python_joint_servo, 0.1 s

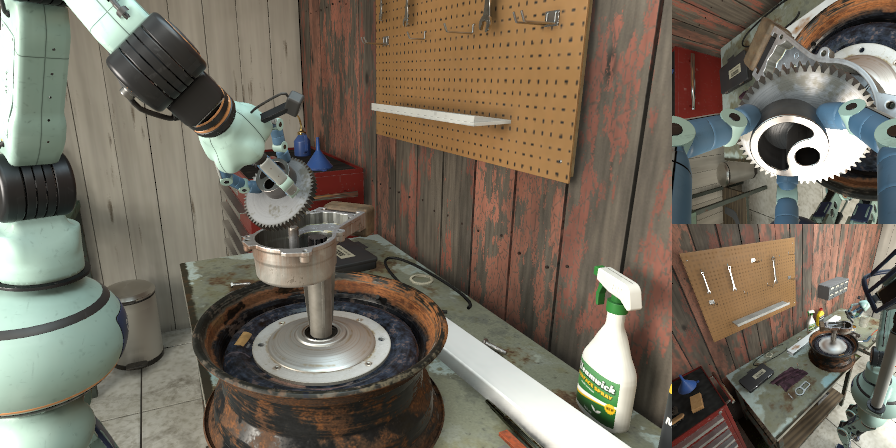R joints 72 20 98 54 84 57, 319 -358 464, 66 42 -62, -52 -33 -79, 48, tips 0 -27 145, 27 19 146, -29 20 146. Torso joints 318. Base. Camera 53 -1032 610, 45 84 -30, 88 -48 -3
arm.servo_j([1.265, 0.351, 1.719, 0.936, 1.468, 0.987])
arm.gripper.move(0.048)
arm.move_thumb(0.000, -0.027, 0.145)
arm.move_index(0.027, 0.019, 0.146)
arm.move_middle(-0.029, 0.020, 0.146)
torso.move(0.318)
base.move(0.000, 0.000, 0.000)

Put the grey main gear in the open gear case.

arm.servo_j([1.269, 0.358, 1.728, 0.939, 1.457, 0.974])
arm.gripper.move(0.033)
arm.move_thumb(-0.001, -0.007, 0.136)
arm.move_index(-0.012, -0.002, 0.120)
arm.move_middle(0.014, -0.002, 0.118)
